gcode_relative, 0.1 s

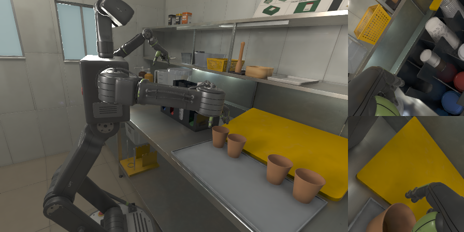R 570 -75 134, 4 -17 -98, 97 22 0, 96, tips 15 -12 123, 24 105 124, 6 106 125, -10 40 66, -21 39 59. L 401 471 382, 3 17 -99, -100 9 -1, 69, tips 15 12 123, 15 -101 125, 6 -43 74, -9 -41 66, -21 -39 59. Base. Camera 23 -849 512, 33 87 -36, 94 -33 6

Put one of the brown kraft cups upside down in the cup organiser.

T1 G91 G1 X1.7 Y-2.2 Z-0.2
T2 G91 G1 X0.0 Y0.0 Z0.0 A0.0 B0.0 C0.0 S69.1
